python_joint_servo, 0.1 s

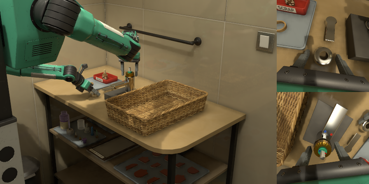R joints 61 -5 -68 47 53 -87 14, 688 61 148, -1 -1 -100, -55 83 0, 66. L joints 6 34 -40 100 -4 -48 -129, 562 233 24, 71 -4 -71, -5 -100 1, 76. Torso joints 815. Base. Camera -595 -1286 771, 66 66 -37, 71 -71 0
right.servo_j([1.072, -0.086, -1.181, 0.817, 0.923, -1.524, 0.237])
right.gripper.move(0.066)
left.servo_j([0.106, 0.591, -0.701, 1.741, -0.070, -0.840, -2.244])
left.gripper.move(0.076)
torso.move(0.815)
base.move(0.000, 0.000, 0.000)

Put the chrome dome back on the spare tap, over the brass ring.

right.servo_j([1.081, -0.077, -1.174, 0.845, 0.926, -1.548, 0.249])
left.servo_j([0.117, 0.580, -0.707, 1.709, -0.071, -0.822, -2.244])
